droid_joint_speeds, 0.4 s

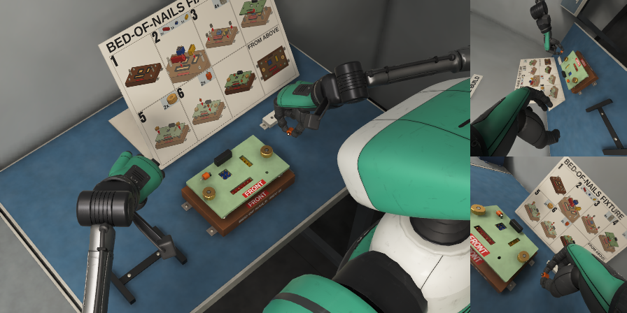R joints 55 75 -65 132 43 -62 56, 433 -215 85, 3 1 -100, 99 14 4, 2, tips 15 33 124, 17 56 126, 6 45 63, -10 42 56, -22 42 51. L joints 59 69 -46 123 89 -59 -39, 463 163 218, 44 1 -90, -17 98 -7, 46, tips 15 -17 124, 24 -78 126, 6 -78 126, -10 -40 66, -22 -39 60. Torso joints 314. Camera -102 498 1156, 42 -43 -80, -73 -68 -1

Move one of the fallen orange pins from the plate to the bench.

[-0.06, -0.09, 0.03, -0.01, -0.27, -0.48, 0.67, 1.00, 0.000, 0.000, 0.000, 0.000, 0.000, 0.000, 0.000, 0.000, 0.000, 0.000, 0.000, 0.000, 0.000, 0.000, 0.000, 0.00, 0.00, 0.00, 0.00, 0.00, 0.00, 0.00, 0.52, 0.000, 0.000, 0.000, 0.000, 0.000, 0.000, 0.000, 0.000, 0.000, 0.000, 0.000, 0.000, 0.000, 0.000, 0.000, 0.000]
